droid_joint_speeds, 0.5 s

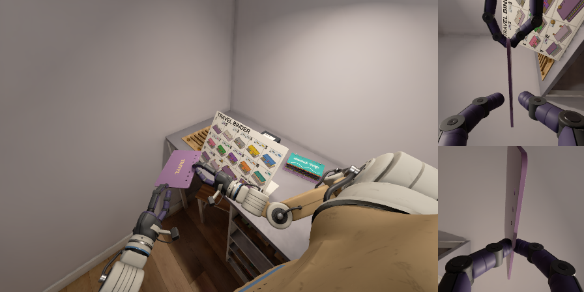R joints 8 52 -66 114 51 -7 35, 448 -259 229, 96 27 3, -2 -2 100, 0, tips 0 -5 145, 0 8 146. L joints 35 8 -88 88 31 -15 39, 428 -133 228, 66 -75 -2, -7 -4 -100, 16, tips 0 17 147, 0 -16 147. Torso joints 700. Base. Head -40 39. Camera 79 -57 670, 59 -50 -63, -65 -76 0

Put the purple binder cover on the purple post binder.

[0.00, 0.00, 0.00, 0.00, 0.00, 0.00, 0.00, 1.00, 0.000, 0.000, 0.000, 0.000, 0.000, 0.000, 0.07, -0.09, -0.02, -0.15, -0.02, 0.01, 0.09, 1.00, 0.000, -0.020, 0.000, 0.000, 0.015, 0.000, 0.002, 0.000, 0.000, 0.000, 0.00, 0.00]
